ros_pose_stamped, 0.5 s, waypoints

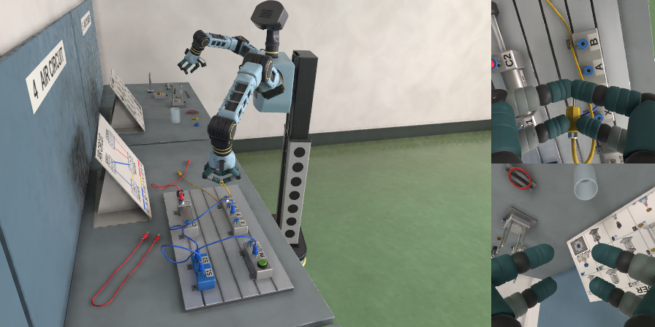R 488 -326 1115, 43 -26 -87, 52 86 0, 29, tips 19 -23 109, 19 23 109, -19 23 109, -19 -23 109. L 267 663 985, 1 -28 -96, -100 -1 0, 0, tips 19 3 110, 19 -6 110, -19 -10 107, -19 11 108. Base. Camera 254 1720 1586, -5 -89 -45, -100 4 4
right_pose: {position: {x: 0.4877, y: -0.3264, z: 1.1147}, orientation: {x: 0.259, y: 0.931, z: -0.068, w: 0.248}}
right_gripper: {position: 0.0294}
right_thumb: {thumb_x: 0.0186, thumb_y: -0.0228, thumb_z: 0.1090}
right_index: {index_x: 0.0186, index_y: 0.0228, index_z: 0.1089}
right_middle: {middle_x: -0.0186, middle_y: 0.0229, middle_z: 0.1093}
right_ring: {ring_x: -0.0186, ring_y: -0.0233, ring_z: 0.1094}
left_pose: {position: {x: 0.2675, y: 0.6625, z: 0.9855}, orientation: {x: 0.703, y: -0.697, z: 0.102, w: 0.098}}
left_gripper: {position: 0.0000}
left_thumb: {thumb_x: 0.0186, thumb_y: 0.0034, thumb_z: 0.1096}
left_index: {index_x: 0.0186, index_y: -0.0060, index_z: 0.1104}
left_middle: {middle_x: -0.0186, middle_y: -0.0105, middle_z: 0.1074}
left_ring: {ring_x: -0.0186, ring_y: 0.0105, ring_z: 0.1075}
base: {forward: 0.0000, left: 0.0000, turn_left: 0.000}

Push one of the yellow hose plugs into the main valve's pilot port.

right_gripper: {position: 0.0291}
right_thumb: {thumb_x: 0.0186, thumb_y: -0.0228, thumb_z: 0.1089}
right_index: {index_x: 0.0186, index_y: 0.0227, index_z: 0.1087}
right_ring: {ring_x: -0.0186, ring_y: -0.0234, ring_z: 0.1093}
left_pose: {position: {x: 0.2227, y: 0.7043, z: 0.9596}, orientation: {x: 0.493, y: -0.869, z: -0.018, w: -0.031}}
left_thumb: {thumb_x: 0.0186, thumb_y: -0.0080, thumb_z: 0.0996}
left_index: {index_x: 0.0186, index_y: 0.0115, index_z: 0.0942}
left_middle: {middle_x: -0.0186, middle_y: 0.0024, middle_z: 0.0970}
left_ring: {ring_x: -0.0186, ring_y: -0.0023, ring_z: 0.0971}
base: {forward: -0.0001, left: -0.0001, turn_left: 0.000}
